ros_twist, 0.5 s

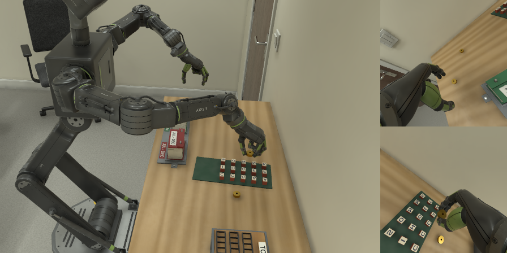R 651 -238 129, 0 0 -100, 100 1 0, 18, tips 14 29 125, 24 61 126, 6 63 125, -10 42 56, -22 42 51. L 434 260 145, 0 0 -100, -100 0 0, 72, tips 15 -3 124, 24 -90 125, 6 -90 125, -10 -40 66, -21 -39 59. Base. Camera 469 -1238 880, -2 84 -55, 100 5 3

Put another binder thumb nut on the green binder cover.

right_twist: {linear: {x: 0.001, y: 0.000, z: 0.000}, angular: {x: 0.00, y: 0.00, z: 0.00}}
right_gripper: {position: 0.002}
right_thumb: {thumb_x: 0.000, thumb_y: 0.000, thumb_z: 0.000}
right_index: {index_x: 0.000, index_y: 0.000, index_z: 0.000}
right_middle: {middle_x: 0.000, middle_y: 0.000, middle_z: 0.000}
right_ring: {ring_x: 0.000, ring_y: 0.000, ring_z: 0.000}
right_little: {little_x: 0.000, little_y: 0.000, little_z: 0.000}
left_twist: {linear: {x: 0.162, y: -0.087, z: -0.020}, angular: {x: 0.00, y: 0.00, z: -0.39}}
left_gripper: {position: 0.045}
left_thumb: {thumb_x: 0.001, thumb_y: -0.022, thumb_z: 0.000}
left_index: {index_x: 0.000, index_y: 0.021, index_z: 0.000}
left_middle: {middle_x: 0.000, middle_y: 0.020, middle_z: 0.000}
left_ring: {ring_x: 0.000, ring_y: -0.001, ring_z: -0.002}
left_little: {little_x: 0.000, little_y: 0.000, little_z: 0.000}
cmd_vel: {linear: {x: 0.000, y: 0.000}, angular: {z: 0.000}}
